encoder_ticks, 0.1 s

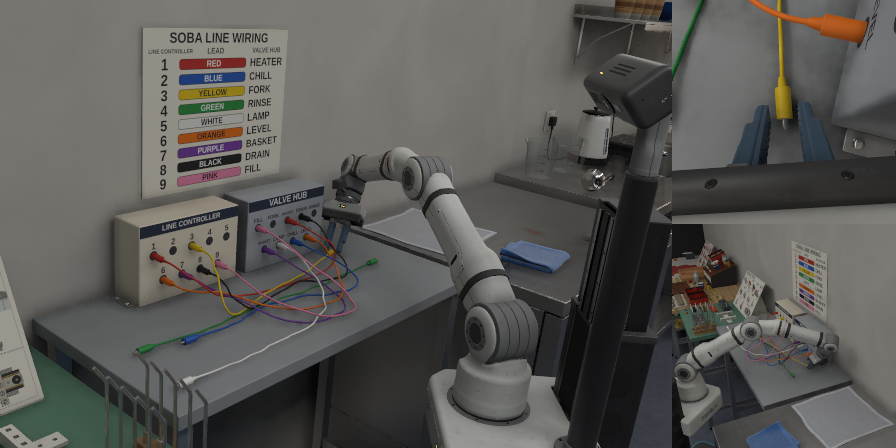R joints 67 53 55 24 98 42, 383 -528 20, 21 55 -81, 93 -36 0, 23. Torso joints 370. Base. Camera 436 1271 681, -3 -95 -32, -100 0 9
2810,2651,2675,2324,3168,2529,23,370,0,0,2048

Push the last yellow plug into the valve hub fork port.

2810,2653,2678,2324,3163,2527,23,370,0,0,2048
